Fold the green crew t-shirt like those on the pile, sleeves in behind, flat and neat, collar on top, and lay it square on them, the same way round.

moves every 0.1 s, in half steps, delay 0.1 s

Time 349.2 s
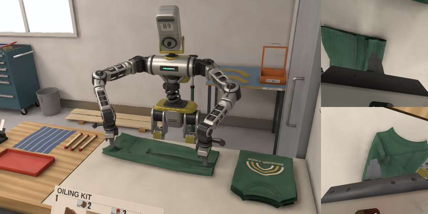C524 R422720604499599514490486599000e402633658 L551722558505599513464514408000e590640603

R500510500
R499516502
R499520502
R499522502
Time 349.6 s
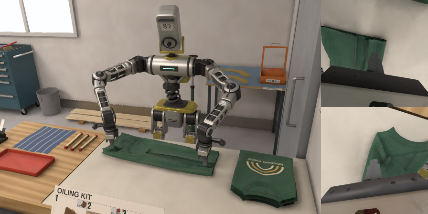C524 R422722604499599514490486599000e402634658 L551722558505599513463514408000e590640603

R500522500500502500500
R500524500
R501524503
R499522502
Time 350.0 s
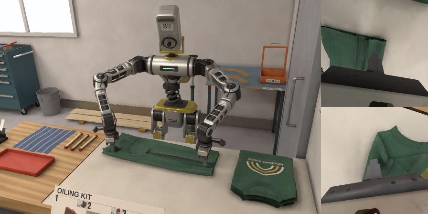C524 R422727604499599514491486599000e403637657 L551722558505599513463514408000e590640603

R499520502
R500516500
R500512500
hold
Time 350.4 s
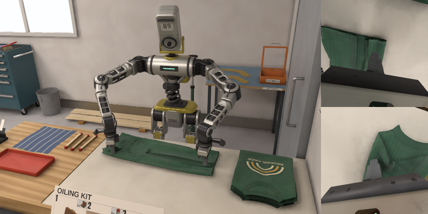C524 R422731605499599514491486599000e404639656 L551722558505599513463514408000e590640603

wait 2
R500500500
R500502500
R500504500
R502504501
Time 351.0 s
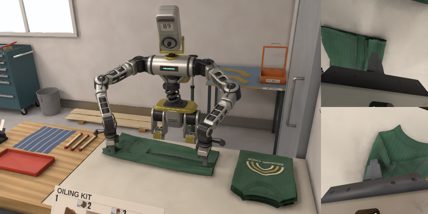C524 R422732605499599514491486599000e405640656 L551722558505599513463514408000e590640603

R501504504
R499502510
R498500514500500500514
R498500512
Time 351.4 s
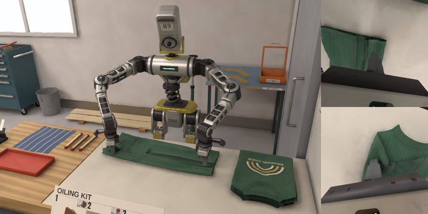C524 R422733606499599514491486599000e404640657 L551722558505599513463514408000e590640603

R498502512500500500516
R498502512
R498502512500500500510
R499502510
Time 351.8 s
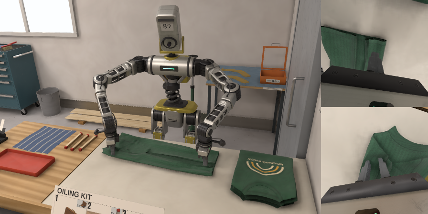C524 R421733609499599514491486599035e403640659 L551722558505599513463514408000e590640603

R498502512502500501510
R500502513
R500502513500500500510
R498502512
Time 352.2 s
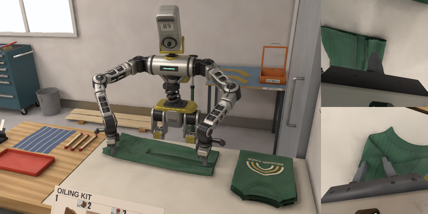C524 R421733611499599514491486599055e401639660 L551722558505599513463514408000e590640603

R498502512500500500510
R499502510
R499502508502500501508
hold
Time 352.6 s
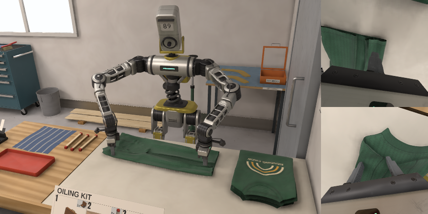C524 R421733613499599514491486599072e400639662 L551722558505599513463514408000e590640603

R499504502
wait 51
R499502502 L498500499
R499498502 L497498501500500500510
R499490502 L495494503500500500506
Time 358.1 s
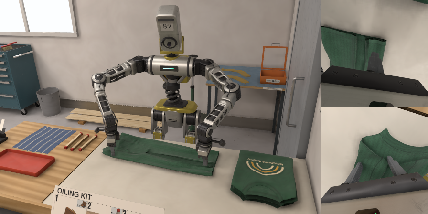C524 R421733614498599514491486599073e400639662 L551722558505599513463514408000e590640603

R500484500 L493490502500500500497
R501480498 L489488503
R501476498 L484488503500500500505
R500474500498496499500 L480488504500502500500
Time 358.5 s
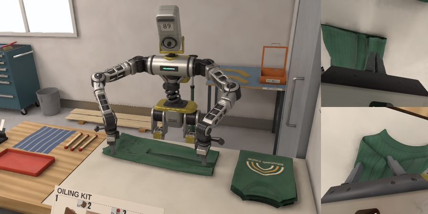C524 R421730614498599514491486599073e399637663 L549720559505599513464514408005e590639603

R501476503498492499500 L475490505497506501503
R503476503499482497500 L471490505495512503500
R507476504499472497497 L467490506493518502503
R512478508497468497500 L461490504493522502500e485488493
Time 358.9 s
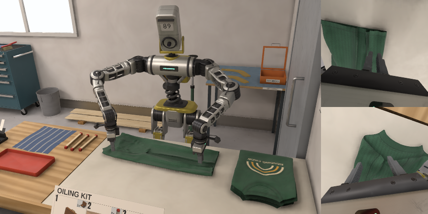C524 R421725614498599513484487598073e397634664 L544718560505599511459512409013e589638602

R517478512497466497497 L456490505492522504504
R520480515497466495500 L453490504492522504500
R524480516497466495500 L450492505492522504504
R526482517497468497500 L448492506491522503500
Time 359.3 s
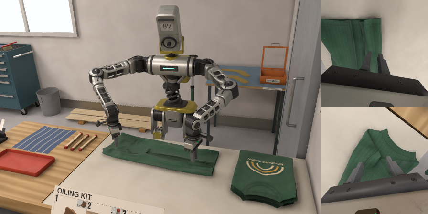C524 R425720617498599510460490591066e395631667 L535716561504600504445506417020e586637601

R527482519497468497495 L443492507491522503503
R529484520497466497500 L443494507492522504500
R530486518495466496497 L441496506492522504504
R529490516497468495500 L443496509492522504500
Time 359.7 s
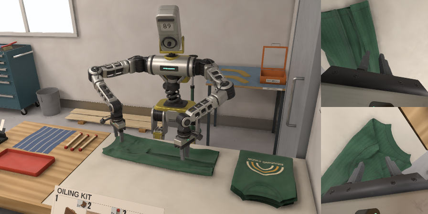C524 R431716620498600507439493579061e394629669 L523714562502600498432500427027e580636600

R528494511497468495497 L442496511492522504504
R527496509497468497500e505492491 L442498511493522502500
R527498507498470499497 L441500513492522499503
R525500506498472499500 L443500513492522498500
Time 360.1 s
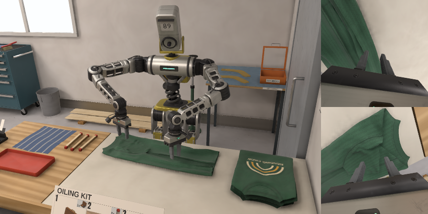C524 R437714623500600504421497562055e394628670 L511714564499600492421494439035e573637598

R525502506498474499500 L443500515493522496504
R526502504498474499500 L441500515494522494500
R526500504500474500495 L438500516494522494500
R527500502501474498500 L438500516493522496500
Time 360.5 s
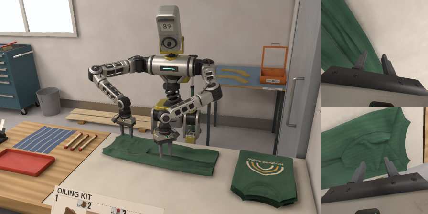C524 R442714624499600502410498544052e395628667 L498714567500599487412494454042e562637598

R528500503498472499497 L438500518493522496500
R529500501498472499500 L436502517493522496500
R529502501498474499500 L433502518493522496503
R528502498498474499500 L434502521493522496500
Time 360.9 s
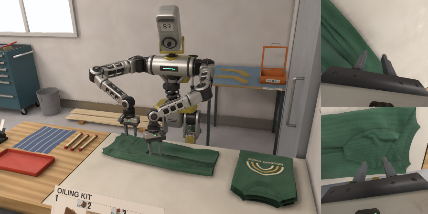C524 R448714625499600502403499525044e397628664 L484714571501598482405496469042e550638600

R528502498500474500500 L434502521493520496500
R528500498500478500500 L439502518495518496500
R524500497498480499500 L446502516495518496500
R520502498498482499500 L453502514495516496500
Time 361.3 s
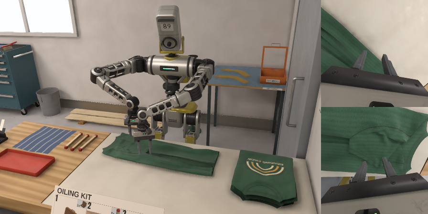C524 R454715625499600501400499507044e400629660 L470714575502597477401498484045e536639604

R517502499500486500500 L462502513496512499500
R511500497500490500500 L472500508498508499500
R507500498500494500500 L482500505498506499500
R504500499
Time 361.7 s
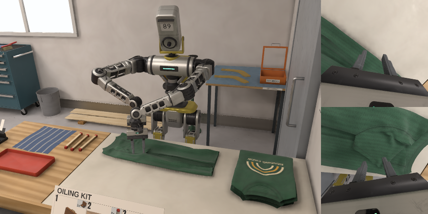C524 R458715624499600500400499496044e402629657 L462715577501597475400500493045e528640609

L497500501
L500500500
hold
B500500499
B500500492
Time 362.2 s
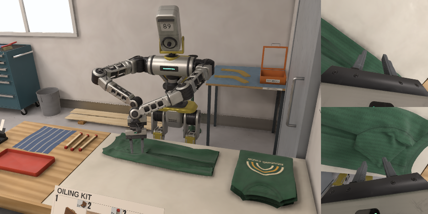C524 R458715624499600500400499495044e402629657 L461715578501597474400500495045e527640609

B500500478
L497500501 B500500462
R497500501 B500500448
B500500437
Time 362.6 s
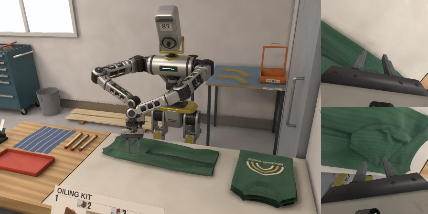C524 R454715628499600500400499501044e400629664 L454715581500597474400500501045e522640609

L497500501 B500500431
B500500429
B500500430
R500500500 B500500436
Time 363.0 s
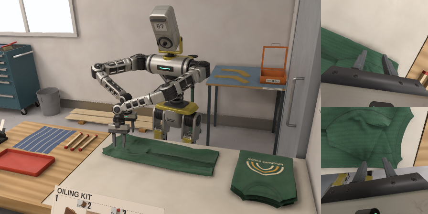C524 R440715642499600500402499521044e395629688 L431715596495597475402500520045e503640610

B500500446
B500500458
L503500499 B500500473
L503500497 B500500488
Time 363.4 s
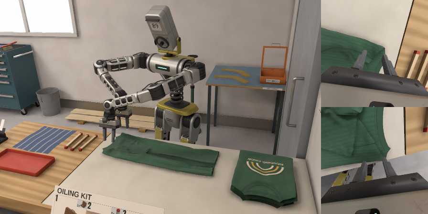C524 R432715655499600500407499537044e394629708 L415715612491597476407500536045e488640614

R501500498
hold
hold
L500500500
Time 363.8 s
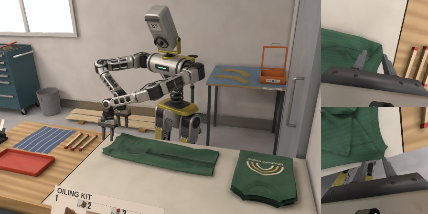C524 R431715657499600500408499539044e395629710 L413715614490597476408500538045e487640614

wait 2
R500506500 L500506500
R500512500 L500512500
R501518498 L501520498
R501522498 L499524497
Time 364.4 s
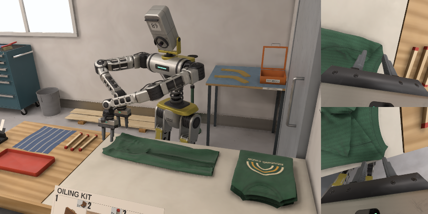C524 R431716657499600501408499539044e395630710 L413716614490597476408500538045e487641614

R500526500 L499526497
R500528500500498500500 L501528498
R501528498 L501528496500498500500
R499526497 L501528496
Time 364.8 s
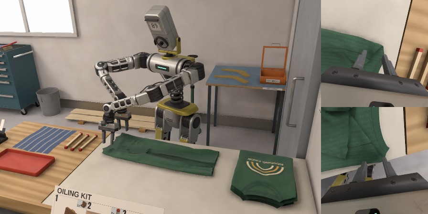C524 R431722656499600501408499538044e395633709 L413721613490597476408500538045e486644616

R501526498 L501526498
R501526498 L498526499
R499526497498500499500 L499528497
R500526500 L501526496
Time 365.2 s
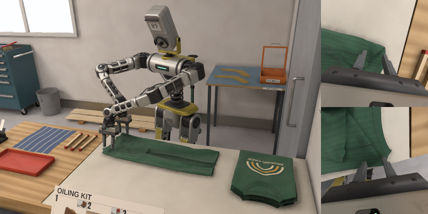C524 R431727656499600501407499538044e396636707 L413727613490597476407500538045e486648619

R500520500 L501520498
R501512498 L500514500
R501506498
hold
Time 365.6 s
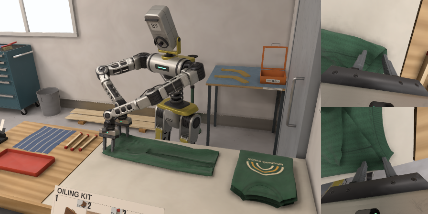C524 R431732656500600500407500538044e397639707 L413732612490597476407500538045e485651621

hold
L499500497500498500500
hold
hold
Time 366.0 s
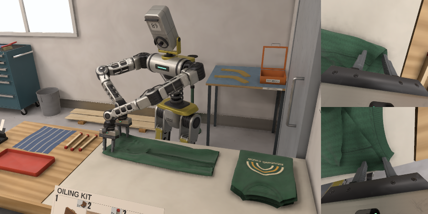C524 R431732656500600500407500538044e397639707 L413732612490597476407500537045e485651622

hold
R500502500 L499504502
R500504500 L500506500
L500508500
R500502500 L500506500
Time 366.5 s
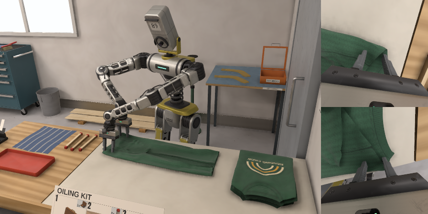C524 R431732656500600500407500538044e397639707 L413733612491597476407500537045e485651623

R500502500 L499506502
R500504500 L500506500500500500497
L500508500500500500509
R500504500500498500493 L500508500500500500496
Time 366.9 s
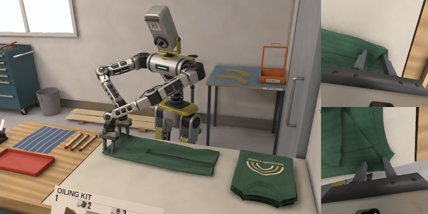C524 R431733656500600500407500538044e397640707 L413734612491597476407500537042e485652624

R500506500 L502508501
R500506500 L502508501500500500497
R500506500 L500506500
R500506500
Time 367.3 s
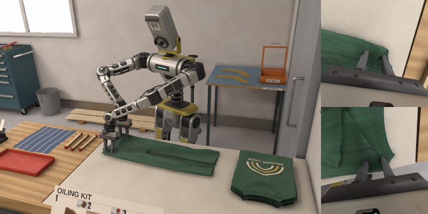C524 R431734656500600500407500537037e397640706 L414734612491597476407500537035e485652624

hold
hold
R500504500
L500506500502500501503
hold
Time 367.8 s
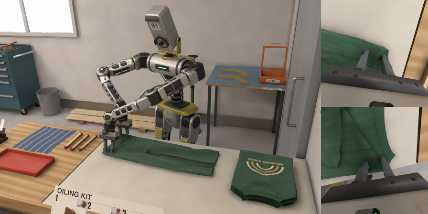C524 R431734656500600500407500537037e397641706 L413734612491597476407501537035e485653625

R498502499501500498493 L500506500500500500492
R498504499
hold
hold
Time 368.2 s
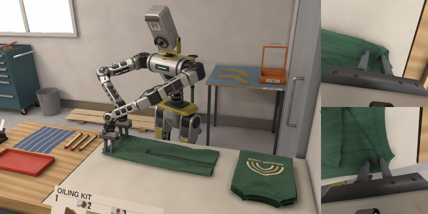C524 R431735655501600500407501537031e397641706 L413734612491597476407501537030e484653625

R499504502501502503493 L500506500501500503493
hold
R497504501500500500492 L500508500502500501493
hold
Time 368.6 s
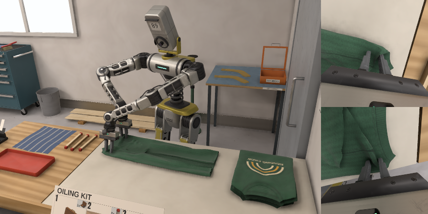C524 R431735655500600500407500537024e397641706 L413734612490597476407500537024e485652624

R497506501 L499506502500500500497
hold
hold
hold
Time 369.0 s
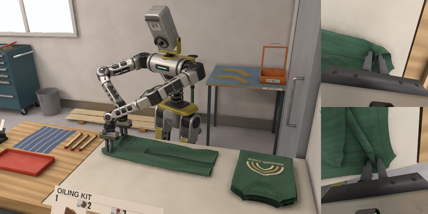C524 R431735656500600500407500537017e397641706 L413734612491596475407500537014e485652625

R497508501502500501493 L499506502502500501495
hold
R497506501
R497506501
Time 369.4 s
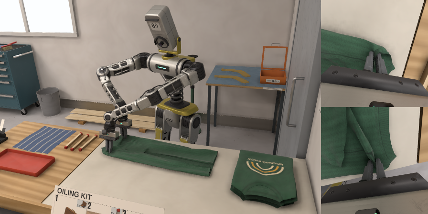C524 R431735655500600500407500537011e397641706 L413734612490597476407500537009e485652624

R497506501500500500495 L500506500500500500495
R497506501500500500495 L500506500500500500495
hold
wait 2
R499508502500502500490
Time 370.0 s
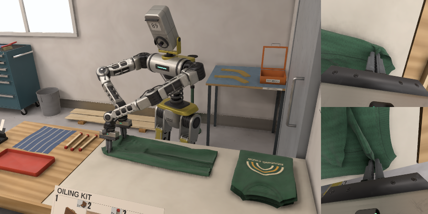C524 R431735656500600500407500537006e397641706 L413734612490596476407500537003e485653624

L502508501
R499506502
L500506500
hold
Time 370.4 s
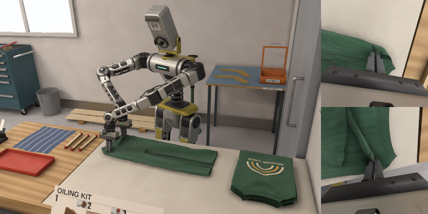C524 R431735656500600500407500537005e397641706 L413734612490596475407500537003e485653624

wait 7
L502508501
hold
L502506501
hold
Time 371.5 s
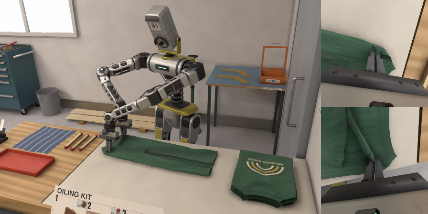C524 R431735656500600500407500537005e397641707 L413734612490596475407500537003e485653624

hold
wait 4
L500508500
hold
L502506501
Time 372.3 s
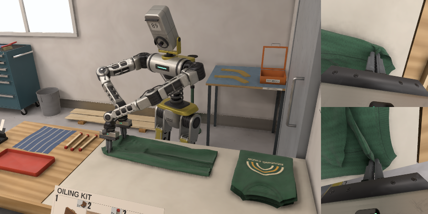C524 R431735656500600500407500537005e397641707 L413734612490596475407500537003e485653624

hold
hold
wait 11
L500508500
hold
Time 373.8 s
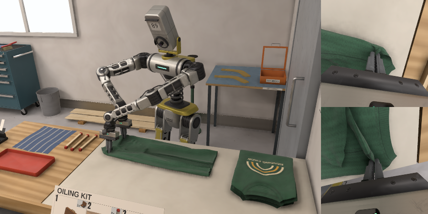C524 R431735656500600500407500537005e397641707 L413734612490596475407500537003e485652624

L502506501
hold
hold
hold
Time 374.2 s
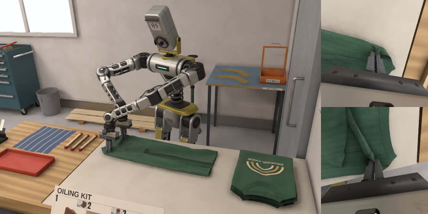C524 R431735656500600500407500537005e397641707 L413734612490596476407500537003e485652624

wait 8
R497502501502500501500 L502502501
R497498501 L502498501
R498490499 L501490498
R500480500 L501482498502500501500
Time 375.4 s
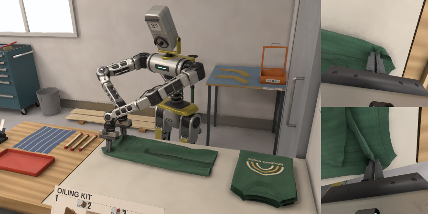C524 R431734656500600500407500537005e397641706 L414734612491597476407500537003e485652623

R500472500 L501474498
R498470499 L501472498
R499468497 L500470500
R498468499 L498468499
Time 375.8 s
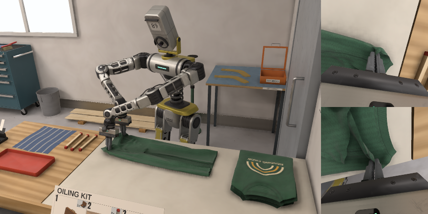C524 R431728656500600500407500537005e396637708 L414728612490597476407500537003e486649619

R496468499 L499468497
R499468497 L499468497
R499468497 L499470497
R499468497502498501500 L497468497
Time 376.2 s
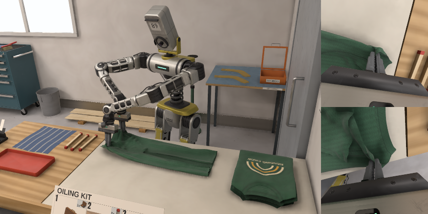C524 R430721655500600500407500537005e395634709 L413721612490597476407500537003e486645616

R497468497 L497468497
R495468496 L497466497
R495466496 L497468497
R497466497 L495466496
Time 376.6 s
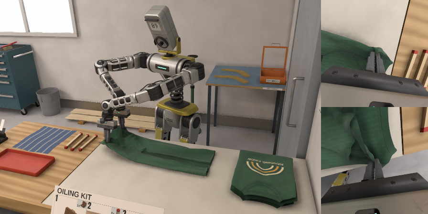C524 R429714654500600501407499537005e395630710 L413714611490597476407500537003e487641614

R497466495 L496466494
R496466494 L496466494
R497470497 L497468497
R497474497 L497472497
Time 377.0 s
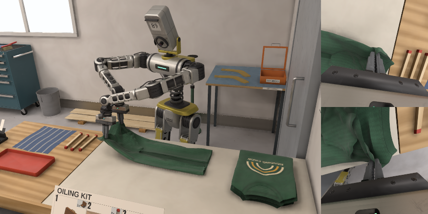C524 R429707653500600501407499537005e395626711 L412707610490597477407500537003e486637613

R497480497 L497478497
R497486497 L497486497
L498494499
R500498500
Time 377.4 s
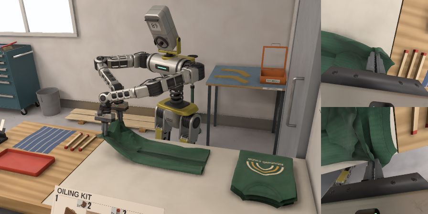C524 R428703653500600501407499537005e394624711 L411703609490597476407500537003e486634612

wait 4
L501500498
R501500496 L503500497500498500500 B500500498
R504500495 L506500494 B500500494
R504500495500498500500 L506500494500498500500 B500500489
